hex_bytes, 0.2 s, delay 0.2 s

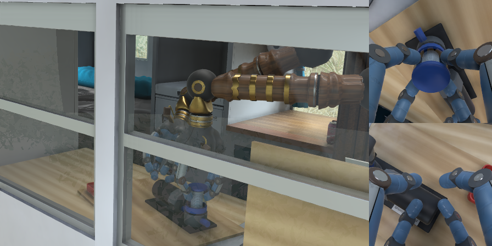R -52 429 1254, -31 69 -65, -44 51 74, 43, tips 0 -32 179, 31 0 178, 0 31 179, -32 0 179. L 55 432 1121, 1 100 0, -64 0 -76, 48, tips 0 35 178, 33 0 178, -1 -33 177, -34 1 177. Base. Camera 538, 1 22 98, 100 -5 0

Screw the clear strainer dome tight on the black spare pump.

800800800800800800C7B8008008008008008008008008008008008008008008007FC807C88D3E800800800800800800800800800800800800800800800
